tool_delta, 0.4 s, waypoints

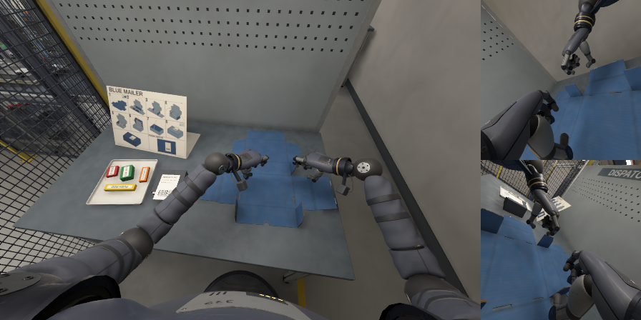R 245 563 394, -24 95 21, -72 -32 61, 30, tips 16 16 107, 16 78 107, 6 43 74, -10 40 66, -21 39 59. L 68 565 403, 27 95 19, -77 32 -54, 29, tips 16 -16 107, 16 -78 108, 6 -43 75, -10 -40 66, -21 -39 60. Base. Head 4 51. Camera 680, 0 78 63, 100 0 0

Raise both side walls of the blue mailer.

R464462453509503490499t500500500i500499500m500500500r500500500l501500500 L463538451491503510501t501500500i499500500m500500500r500500500l500500500
